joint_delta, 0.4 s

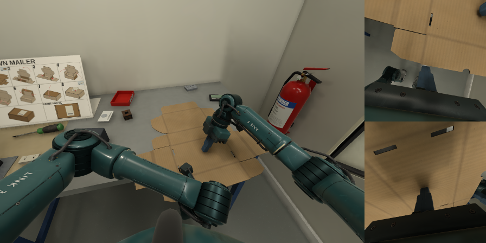R joints 49 24 -43 75 -110 98 -66, 501 -125 868, -17 36 -92, -97 -21 10, 0. L joints 70 -1 -104 111 -131 98 127, 304 -55 855, 37 8 -93, 21 -98 0, 0. Torso joints 417. Base. Head -4 41. Camera 111 -6 1353, 76 -5 -65, -7 -100 0

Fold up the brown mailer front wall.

R494497494489493492493500 L505511499459501463461501 B500500500
